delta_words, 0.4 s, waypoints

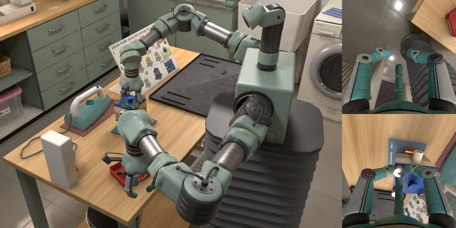R -165 903 1370, 0 100 0, -66 0 75, 19, tips 0 -18 146, 16 10 146, -13 8 146. L -98 835 810, 0 100 0, -49 0 87, 37, tips 0 27 146, 23 -13 146, -23 -13 146. Base. Camera 1060, 0 57 82, 100 0 0

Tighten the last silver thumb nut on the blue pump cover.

R left 1 up 1 away 1 cw 66 close 16t500519490i478485485m521489486 L right 0 tipaway 0t500499500i500500500m500501500 B500500500
